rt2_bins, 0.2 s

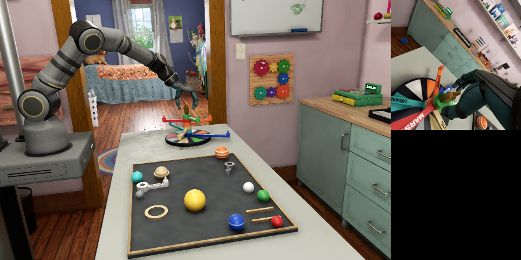R 559 208 147, 1 -1 -100, 100 -8 1, 45, tips 13 10 105, 18 68 105, 3 68 106. Base. Camera 403 -1028 421, 14 95 -29, 99 -17 -5

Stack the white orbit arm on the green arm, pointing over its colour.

0 125 94 128 133 128 121 111 128 128 128 128 128 128 128 128 128 128 128 128
